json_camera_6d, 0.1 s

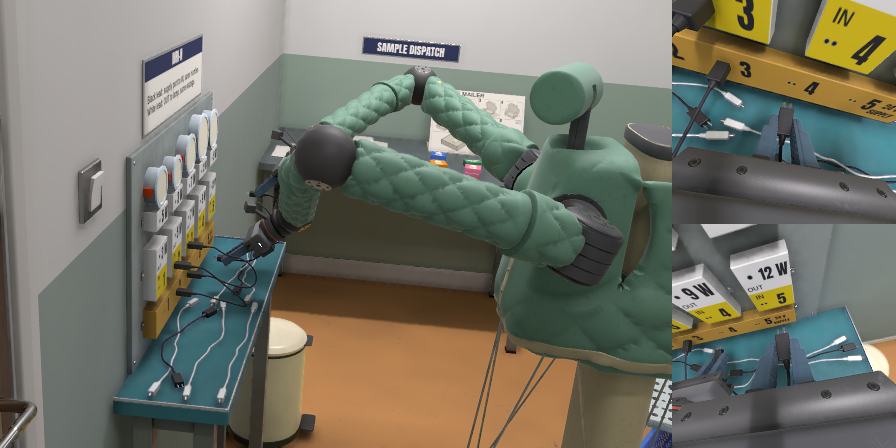R -201 -87 2099, -76 60 26, 7 -32 94, 17. L -268 85 1975, -82 53 22, 3 -34 94, 17. Base. Camera 1591, 8 -94 -33
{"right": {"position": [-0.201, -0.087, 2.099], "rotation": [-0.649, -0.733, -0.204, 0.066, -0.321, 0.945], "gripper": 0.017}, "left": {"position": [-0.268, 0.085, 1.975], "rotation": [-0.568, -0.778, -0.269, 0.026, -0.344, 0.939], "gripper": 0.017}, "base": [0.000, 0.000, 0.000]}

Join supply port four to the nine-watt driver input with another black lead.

{"right": {"position": [-0.201, -0.086, 2.100], "rotation": [-0.650, -0.732, -0.204, 0.066, -0.322, 0.945], "gripper": 0.000}, "left": {"position": [-0.286, 0.088, 1.977], "rotation": [-0.561, -0.794, -0.235, 0.050, -0.316, 0.947], "gripper": 0.000}, "base": [0.000, 0.000, 0.000]}
